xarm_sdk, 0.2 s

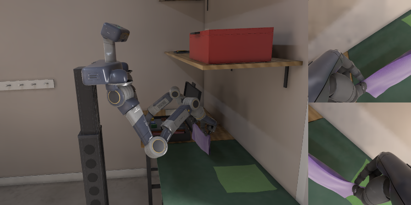R 547 -102 203, 0 12 -99, 98 18 2, 0, tips 16 39 123, 17 54 124, 7 45 63, -10 43 56, -22 41 51. L 523 106 204, 2 -3 -100, -100 -6 -2, 0, tips 16 -40 123, 17 -55 124, 7 -45 63, -10 -43 56, -22 -42 51. Base. Camera 150 -1333 721, 8 97 -25, 99 -9 -4
right.set_servo_cartesian([547.0, -102.2, 203.5, 178.7, -6.9, 100.8])
right.set_gripper_position(0)
right.move_thumb(15.9, 39.5, 122.6)
right.move_index(16.9, 54.0, 123.7)
right.move_middle(6.6, 45.2, 62.5)
right.move_ring(-10.5, 43.0, 56.3)
right.move_little(-21.7, 41.4, 51.2)
left.set_servo_cartesian([523.1, 105.6, 204.4, -178.7, -1.7, -86.6])
left.set_gripper_position(0)
left.move_thumb(15.7, -40.2, 122.5)
left.move_index(16.7, -54.7, 123.5)
left.move_middle(7.0, -44.6, 63.2)
left.move_ring(-10.1, -42.8, 55.8)
left.move_little(-22.1, -42.1, 51.0)
base.move(0.0, 0.0, 0.0)

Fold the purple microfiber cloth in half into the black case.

right.set_servo_cartesian([532.5, -117.0, 205.8, 178.3, -6.0, 104.4])
right.move_thumb(15.9, 45.5, 120.6)
right.move_index(17.8, 48.2, 121.7)
right.move_middle(6.6, 44.5, 63.2)
right.move_ring(-10.7, 43.3, 56.0)
right.move_little(-21.2, 41.2, 51.7)
left.set_servo_cartesian([495.7, 89.8, 205.9, -178.5, -2.1, -84.1])
left.move_thumb(16.4, -46.2, 120.5)
left.move_index(16.9, -50.0, 122.3)
left.move_middle(6.9, -44.7, 63.2)
left.move_ring(-10.7, -42.5, 56.1)
left.move_little(-21.7, -42.1, 51.0)
